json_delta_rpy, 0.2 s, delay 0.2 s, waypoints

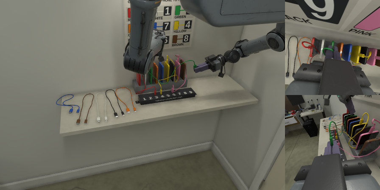R 405 -152 965, 8 95 -30, 100 -9 0, 7. L 560 70 972, 50 -1 -86, -1 -100 0, 6. Base. Camera -553 434 1514, 80 -23 -56, -27 -96 1

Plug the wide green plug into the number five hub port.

{"right": {"position": {"x": -0.4, "y": -0.1, "z": -0.5}, "grip": 0.00}, "left": {"position": {"x": -1.1, "y": 0.9, "z": -2.0}, "rotation": {"roll": 0.1, "pitch": 0.0, "yaw": 0.0}, "grip": 0.23}, "base": {"forward": -0.4, "left": -0.1, "turn_left": 0.0}}
